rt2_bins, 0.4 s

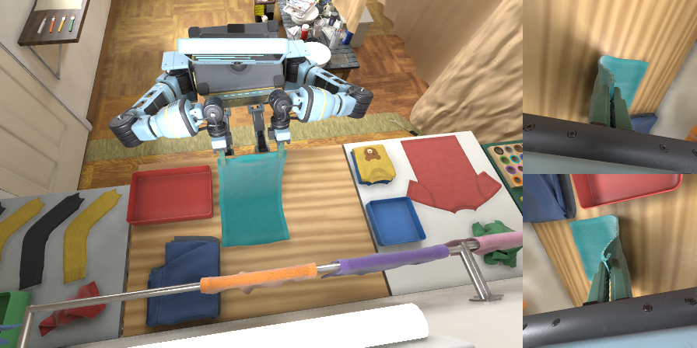R 474 -110 1006, 45 0 -89, -89 0 -45, 5. L 474 112 1005, 45 0 -89, 89 0 45, 3. Base. Camera 939 -58 1835, -43 9 -90, 16 99 2

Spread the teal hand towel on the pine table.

0 96 128 99 128 158 128 255 96 128 100 128 158 128 255 128 128 128
